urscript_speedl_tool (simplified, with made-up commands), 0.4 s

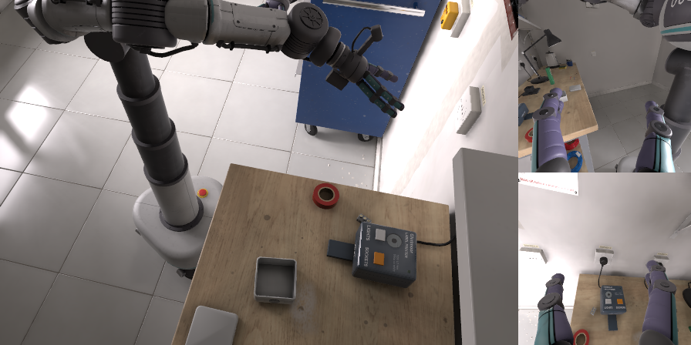R 212 440 439, 86 41 -31, -22 -26 -94, 83, tips 0 -50 96, 8 49 97, -8 49 97. L 6 551 766, -55 7 -83, -83 12 55, 83, tips 0 50 96, 8 -49 97, -8 -49 97. Camera 1732, 0 84 55, 100 0 0

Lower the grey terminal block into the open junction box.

right: speedl(in_tool([-0.009, 0.009, 0.005, -0.02, -0.05, 0.13]), a=5)
right: rq_move(0)
right: set_thumb([0.000, 0.000, 0.000])
right: set_index([0.000, 0.000, 0.000])
right: set_middle([0.000, 0.000, 0.000])
left: speedl(in_tool([0.000, 0.000, 0.000, 0.00, 0.00, 0.00]), a=5)
left: rq_move(0)
left: set_thumb([0.000, 0.000, 0.000])
left: set_index([0.000, 0.000, 0.000])
left: set_middle([0.000, 0.000, 0.000])
